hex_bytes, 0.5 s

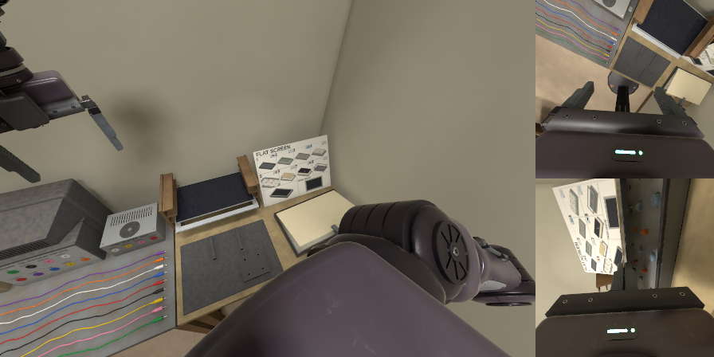R 294 726 373, -41 25 87, 9 97 -24, 1. L -332 202 238, 0 100 0, 73 0 68, 110. Base. Head -43 47. Camera 806, 0 73 68, 100 0 0

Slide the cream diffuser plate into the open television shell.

7F980C8097F38037E5CFF800800800800800800000800800800800800
